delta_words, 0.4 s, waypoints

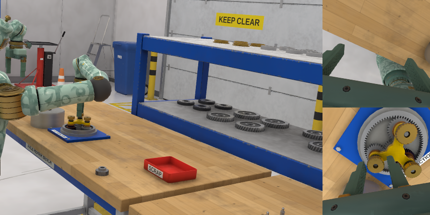R -315 448 1983, -1 100 0, 1 0 -100, 39. L -682 339 2258, -1 100 0, 77 1 -64, 110. Base. Camera 537, 2 19 98, 100 -9 0

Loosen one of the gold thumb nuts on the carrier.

R down 1 tipnear 1 cw 54 B500500500
